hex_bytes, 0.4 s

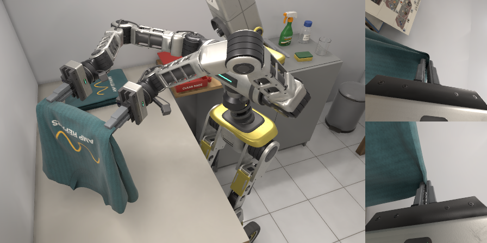R -371 507 639, -50 9 -86, -5 -100 -8, 4. L -187 508 531, -50 9 -86, -4 -100 -8, 7. Base. Camera 1748, -1 68 73, 100 1 0

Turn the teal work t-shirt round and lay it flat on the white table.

7B98E2A27800800800FB97B68E2A27800800800ED8800800800
